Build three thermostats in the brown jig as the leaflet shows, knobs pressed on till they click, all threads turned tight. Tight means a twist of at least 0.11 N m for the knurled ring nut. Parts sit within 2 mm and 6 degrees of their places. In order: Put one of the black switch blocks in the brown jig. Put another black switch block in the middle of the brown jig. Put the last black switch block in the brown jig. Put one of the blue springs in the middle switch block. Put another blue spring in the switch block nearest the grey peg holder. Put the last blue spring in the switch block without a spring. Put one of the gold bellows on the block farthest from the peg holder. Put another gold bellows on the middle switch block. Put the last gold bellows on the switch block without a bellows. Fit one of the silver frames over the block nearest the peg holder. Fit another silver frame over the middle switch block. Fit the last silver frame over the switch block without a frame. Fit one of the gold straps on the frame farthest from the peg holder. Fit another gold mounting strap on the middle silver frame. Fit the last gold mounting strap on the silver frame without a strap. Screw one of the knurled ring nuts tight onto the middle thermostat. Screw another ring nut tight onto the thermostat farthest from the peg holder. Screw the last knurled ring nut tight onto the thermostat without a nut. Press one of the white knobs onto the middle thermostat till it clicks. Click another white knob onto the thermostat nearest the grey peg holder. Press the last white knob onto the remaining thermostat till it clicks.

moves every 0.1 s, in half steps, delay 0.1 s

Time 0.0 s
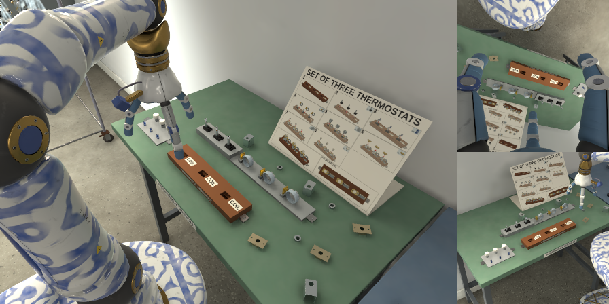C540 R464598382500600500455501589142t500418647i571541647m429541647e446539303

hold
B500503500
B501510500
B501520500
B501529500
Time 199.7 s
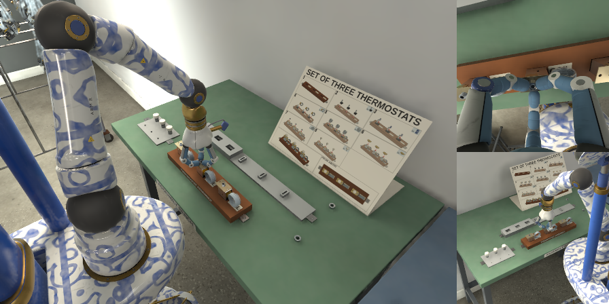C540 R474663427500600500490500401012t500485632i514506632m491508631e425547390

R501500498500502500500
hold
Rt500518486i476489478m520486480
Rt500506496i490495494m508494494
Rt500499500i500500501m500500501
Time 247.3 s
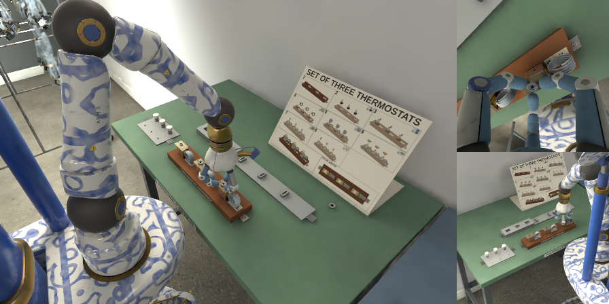C540 R492663404500600501455501411023t500480633i517509633m483510633e440543379

R517466496500482500500
R538474493498460499500m497501500
R558492492497438500500
R569504491499426502500
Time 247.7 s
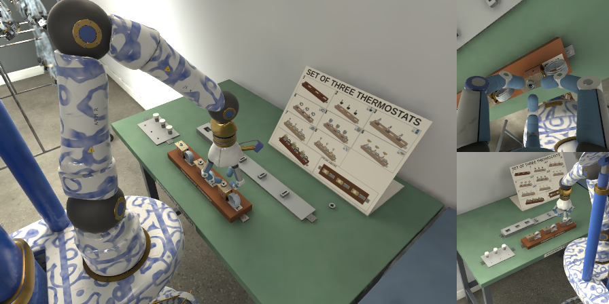C540 R498658403501600500476500403029t500478633i520511633m481511633e443544379

R570508489500424500500
R570510489500424500500
R570510492500424500500
R572512491501424498500
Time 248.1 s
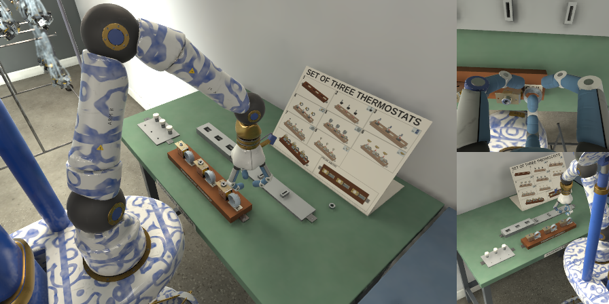C540 R513660401499600500532500405030t500478633i520511633m480511633e454548384

R569512488501422498500
R569510488501422498500
R570510489500422500500
R569512491500424500500
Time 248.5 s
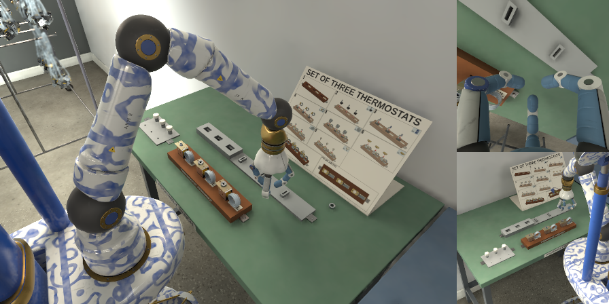C540 R528662399499600500579501438030t500478633i520511633m480511633e467554384

R570512492501424498500
R570510489501424498500
R570510489501422498500
R569512491501424498500
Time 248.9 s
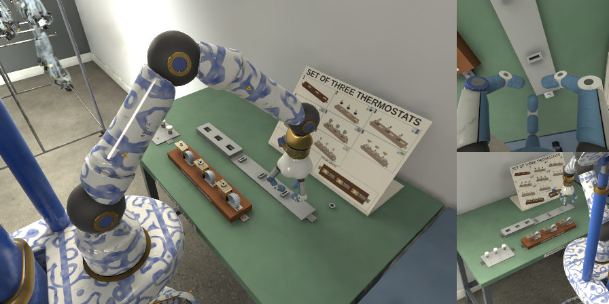C540 R544664397499600500600501490030t500478633i520511633m480511633e479561381

R572512491501424498500e552540489
R569510491501424498500
R568512492500424497500
R567512490500426497500
